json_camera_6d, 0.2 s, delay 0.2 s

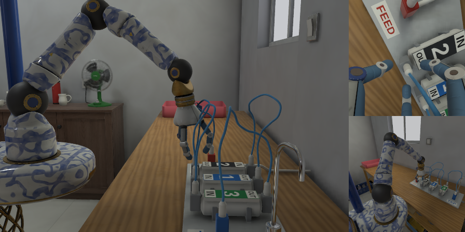R 61 110 972, 18 97 18, 54 6 -84, 55, tips 0 -36 147, 30 17 147, -31 17 147. Base. Camera 384, -1 -98 -17
{"arm": {"position": [0.061, 0.110, 0.972], "rotation": [0.822, -0.248, 0.513, 0.542, 0.060, -0.838], "gripper": 0.055, "thumb": [0.000, -0.036, 0.147], "index": [0.030, 0.017, 0.147], "middle": [-0.031, 0.017, 0.147]}, "base": [0.000, 0.000, 0.000]}

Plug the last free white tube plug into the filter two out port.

{"arm": {"position": [0.037, 0.079, 1.003], "rotation": [0.822, -0.253, 0.510, 0.541, 0.067, -0.839], "gripper": 0.059, "thumb": [0.000, -0.038, 0.147], "index": [0.032, 0.018, 0.147], "middle": [-0.033, 0.018, 0.147]}, "base": [0.000, 0.000, 0.000]}
